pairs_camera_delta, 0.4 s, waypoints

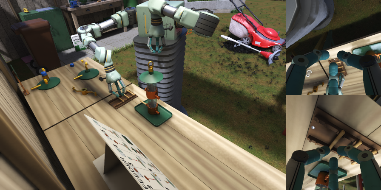R -141 -7 1019, 30 88 36, 74 -45 50, 17, tips 0 -16 147, 14 9 147, -14 9 146. L 83 -265 991, 7 78 62, 78 34 -52, 19, tips 0 17 147, 16 -9 147, -15 -9 146. Base. Camera 663, -7 -79 -61

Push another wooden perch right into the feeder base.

R: position x=+0 y=+21 z=+17 rotation rx=+0.5 ry=+0.0 rz=+0.0 grip=+1 index index_x=+1 index_y=+0 index_z=+0 middle middle_x=+1 middle_y=+0 middle_z=-1 | L: position x=+0 y=+0 z=+0 grip=-1 thumb thumb_x=+0 thumb_y=+0 thumb_z=+0 index index_x=+0 index_y=+0 index_z=+0 middle middle_x=+0 middle_y=+0 middle_z=+0 | base forward=+0 left=+0 turn_left=+0.0
